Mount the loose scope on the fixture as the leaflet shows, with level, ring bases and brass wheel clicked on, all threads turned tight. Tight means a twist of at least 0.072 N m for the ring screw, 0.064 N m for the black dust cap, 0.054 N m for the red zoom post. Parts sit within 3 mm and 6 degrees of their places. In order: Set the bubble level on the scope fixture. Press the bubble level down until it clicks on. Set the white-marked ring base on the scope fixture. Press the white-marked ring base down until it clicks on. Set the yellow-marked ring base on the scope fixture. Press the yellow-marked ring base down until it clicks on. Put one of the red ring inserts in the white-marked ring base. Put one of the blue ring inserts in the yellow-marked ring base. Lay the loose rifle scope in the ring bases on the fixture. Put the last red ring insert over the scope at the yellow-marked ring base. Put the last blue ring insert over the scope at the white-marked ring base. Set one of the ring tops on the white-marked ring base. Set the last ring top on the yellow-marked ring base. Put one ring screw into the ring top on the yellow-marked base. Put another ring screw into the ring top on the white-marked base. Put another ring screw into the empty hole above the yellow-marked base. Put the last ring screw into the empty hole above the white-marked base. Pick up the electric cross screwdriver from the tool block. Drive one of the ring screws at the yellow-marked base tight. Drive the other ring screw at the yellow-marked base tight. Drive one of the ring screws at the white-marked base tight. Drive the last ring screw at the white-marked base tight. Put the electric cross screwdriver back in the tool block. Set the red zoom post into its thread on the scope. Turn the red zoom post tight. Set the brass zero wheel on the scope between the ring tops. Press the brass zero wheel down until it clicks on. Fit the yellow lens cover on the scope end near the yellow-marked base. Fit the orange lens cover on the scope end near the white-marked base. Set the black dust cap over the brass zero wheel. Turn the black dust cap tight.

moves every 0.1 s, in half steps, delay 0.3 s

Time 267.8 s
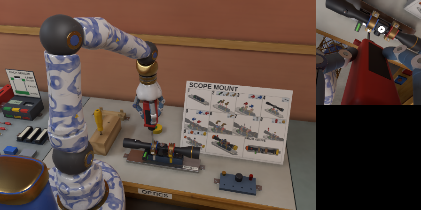C535 R488668471502600498595498470041t500475646i525517646m474516646e442566417

R500504500
R500504500
R500504500
R500504500
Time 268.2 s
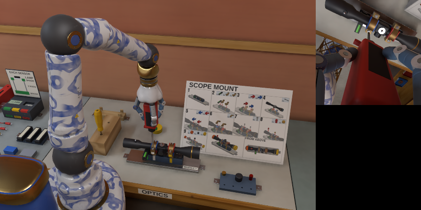C535 R488670471501600499595499470041t500475646i525517646m474516646e442566417

hold
hold
R500504500
R500506500
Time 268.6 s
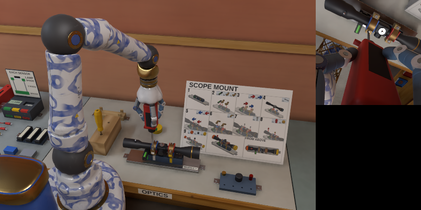C535 R488671471501600499595499470041t500475646i525517646m474516646e442566418

hold
R500506500
R500508500
hold
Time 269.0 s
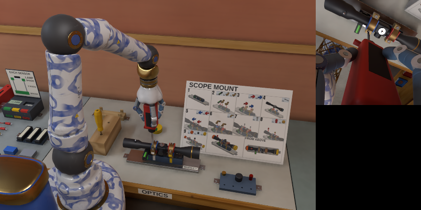C535 R488671471501600499595499470041t500475646i525517646m474516646e442566418

R500506500499502502500
Rt500516493i463485478m538487478
R500508500
hold
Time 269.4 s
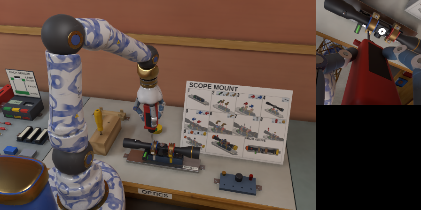C535 R488671471501600499595499470041t500475646i525517646m474516646e442566418

hold
hold
hold
hold
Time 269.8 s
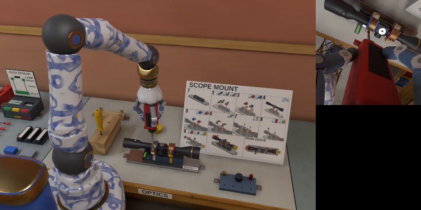C535 R488671471500600499595499469041t500475646i526517646m475517646e443566418

hold
hold
hold
R500508500500502500500
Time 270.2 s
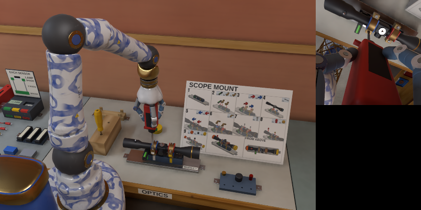C535 R488671471500600499595499469041t500475646i526517646m475517646e443566418

hold
hold
hold
hold
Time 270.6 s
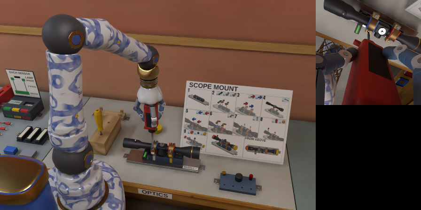C535 R488671471501600499595499469041t500475646i526517646m475517646e443566418

hold
hold
hold
R498508499
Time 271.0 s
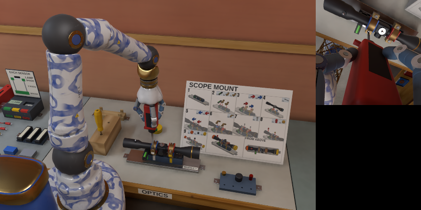C535 R488671471501600499595499469041t500475646i526517646m475517646e443566418

hold
Ri462486478
hold
R500506500500502500500
